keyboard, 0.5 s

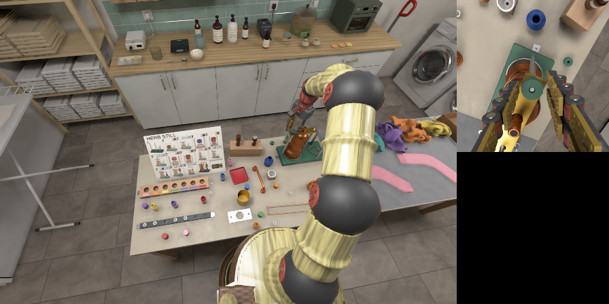R 348 808 652, -1 100 -1, -58 0 81, 38. Base. Camera 1895, 0 85 53, 100 0 0

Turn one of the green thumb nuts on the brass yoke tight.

> d1 q58
